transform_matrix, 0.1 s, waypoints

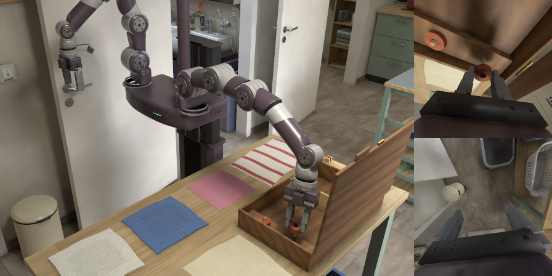R 326 -251 335, 0 0 -100, 0 100 0, 94. L 157 765 112, 25 8 -97, -26 97 1, 38. Base. Camera 1045 1297 953, -61 -64 -47, -72 69 0
right matrix: -1.000 0.000 -0.001 0.326 0.000 1.000 -0.001 -0.251 0.001 -0.001 -1.000 0.335; gripper: 0.094
left matrix: -0.934 -0.259 0.248 0.157 -0.247 0.966 0.077 0.765 -0.259 0.011 -0.966 0.112; gripper: 0.038
base: 0.000 0.000 0.000

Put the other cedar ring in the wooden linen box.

right matrix: -1.000 0.000 -0.001 0.326 0.000 1.000 0.000 -0.251 0.001 0.000 -1.000 0.335
left matrix: -0.929 -0.274 0.248 0.159 -0.261 0.962 0.084 0.766 -0.262 0.013 -0.965 0.104; gripper: 0.036
